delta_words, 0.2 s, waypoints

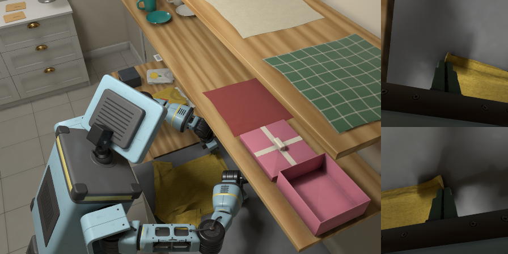R 202 1429 957, 28 95 14, 41 1 -91, 2. L 89 1429 1249, 28 95 11, 41 -1 -91, 3. Base. Camera 1449, -2 71 71, 100 2 0

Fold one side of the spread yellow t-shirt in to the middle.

R right 7 up 7 near 1 tipaway 1 tipright 3 close 2 L right 2 up 7 away 4 tipaway 1 ccw 1 tipright 2 open 3 B500500500
